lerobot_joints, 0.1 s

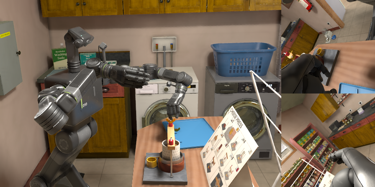R joints 98 50 -59 132 -145 93 -30, 475 -160 524, 80 57 -16, 59 -81 4, 96, tips 15 -12 123, 21 106 124, 4 106 125, -13 107 122, -28 104 102. L joints 82 58 -80 88 123 -78 -84, 454 249 164, 13 -8 -99, 30 95 -3, 17, tips 15 -24 124, 16 -69 125, 6 -44 75, -10 -40 66, -21 -39 60. Torso joints 349. Base. Camera 1035 -1310 874, -42 85 -32, 90 44 -3
{"right_j1.pos": 98.0, "right_j2.pos": 50.1, "right_j3.pos": -58.9, "right_j4.pos": 131.6, "right_j5.pos": -145.0, "right_j6.pos": 92.9, "right_j7.pos": -30.0, "right_grip.pos": 100, "right_thumb_x.pos": 15.0, "right_thumb_y.pos": -12.0, "right_thumb_z.pos": 123.1, "right_index_x.pos": 21.1, "right_index_y.pos": 105.6, "right_index_z.pos": 124.2, "right_middle_x.pos": 4.0, "right_middle_y.pos": 106.3, "right_middle_z.pos": 125.3, "right_ring_x.pos": -12.5, "right_ring_y.pos": 106.7, "right_ring_z.pos": 121.6, "right_little_x.pos": -28.2, "right_little_y.pos": 104.3, "right_little_z.pos": 102.2, "left_j1.pos": 82.0, "left_j2.pos": 58.1, "left_j3.pos": -80.1, "left_j4.pos": 88.1, "left_j5.pos": 122.5, "left_j6.pos": -77.9, "left_j7.pos": -84.2, "left_grip.pos": 18, "left_thumb_x.pos": 14.7, "left_thumb_y.pos": -24.1, "left_thumb_z.pos": 124.3, "left_index_x.pos": 15.6, "left_index_y.pos": -69.3, "left_index_z.pos": 125.4, "left_middle_x.pos": 6.2, "left_middle_y.pos": -43.6, "left_middle_z.pos": 74.7, "left_ring_x.pos": -9.7, "left_ring_y.pos": -40.3, "left_ring_z.pos": 66.3, "left_little_x.pos": -20.7, "left_little_y.pos": -38.9, "left_little_z.pos": 59.7, "t1.pos": 349.1, "forward.pos": 0.0, "left.pos": 0.0, "turn_left.pos": 0.0}

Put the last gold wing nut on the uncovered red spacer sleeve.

{"right_j1.pos": 98.0, "right_j2.pos": 50.1, "right_j3.pos": -58.9, "right_j4.pos": 131.5, "right_j5.pos": -145.1, "right_j6.pos": 92.9, "right_j7.pos": -30.0, "right_grip.pos": 100, "right_thumb_x.pos": 14.9, "right_thumb_y.pos": -12.0, "right_thumb_z.pos": 123.1, "right_index_x.pos": 21.1, "right_index_y.pos": 105.6, "right_index_z.pos": 124.3, "right_middle_x.pos": 3.9, "right_middle_y.pos": 106.3, "right_middle_z.pos": 125.3, "right_ring_x.pos": -12.6, "right_ring_y.pos": 106.7, "right_ring_z.pos": 121.6, "right_little_x.pos": -28.2, "right_little_y.pos": 104.3, "right_little_z.pos": 102.2, "left_j1.pos": 77.9, "left_j2.pos": 63.8, "left_j3.pos": -80.1, "left_j4.pos": 87.5, "left_j5.pos": 122.1, "left_j6.pos": -76.6, "left_j7.pos": -84.9, "left_grip.pos": 18, "left_thumb_x.pos": 14.8, "left_thumb_y.pos": -23.8, "left_thumb_z.pos": 124.5, "left_index_x.pos": 15.4, "left_index_y.pos": -69.6, "left_index_z.pos": 125.7, "left_middle_x.pos": 6.1, "left_middle_y.pos": -44.3, "left_middle_z.pos": 74.2, "left_ring_x.pos": -9.8, "left_ring_y.pos": -40.3, "left_ring_z.pos": 65.6, "left_little_x.pos": -21.1, "left_little_y.pos": -38.9, "left_little_z.pos": 59.9, "t1.pos": 349.2, "forward.pos": 0.0, "left.pos": 0.0, "turn_left.pos": 0.0}
